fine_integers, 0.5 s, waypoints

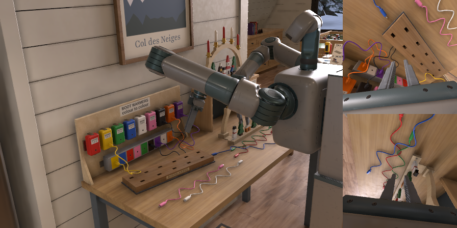R 466 -186 134, 11 -39 -91, 96 26 1, 26. L 555 146 169, 23 27 -93, -76 65 0, 26. Base. Camera -570 1235 784, 71 -63 -32, -67 -74 -5
46605,-18550,13410,16909,22097,-3490,2636,55454,14569,16934,-11736,25469,2186,2638,0,0,0

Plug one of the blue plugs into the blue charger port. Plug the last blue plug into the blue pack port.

36698,-30352,8763,21557,17640,-5301,2636,50291,3286,11363,-16233,23819,2407,2638,3,1,1
